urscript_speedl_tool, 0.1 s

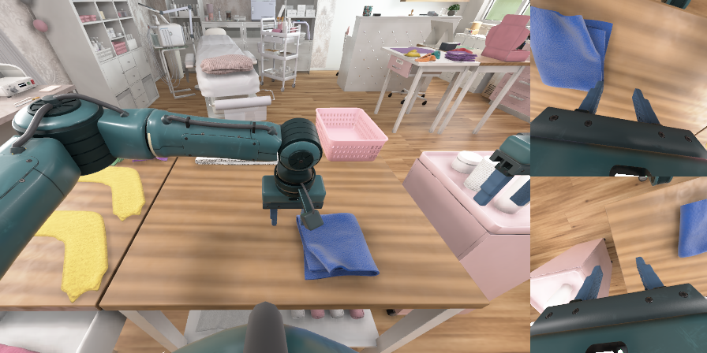R 443 285 276, 0 100 -1, -100 0 1, 60. L 52 372 295, 1 99 13, -100 1 0, 52. Base. Head 0 40. Camera 1274, 0 64 76, 100 0 0

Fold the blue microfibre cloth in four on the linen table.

speedl(in_tool([-0.001, -0.025, 0.001, 0.00, 0.00, 0.00]), a=5) # right
rq_move(116) # right
speedl(in_tool([-0.001, -0.219, 0.031, 0.00, 0.00, 0.00]), a=5) # left
rq_move(134) # left
set_base([0.000, 0.000, 0.00])
set_head([0.00, 0.00])
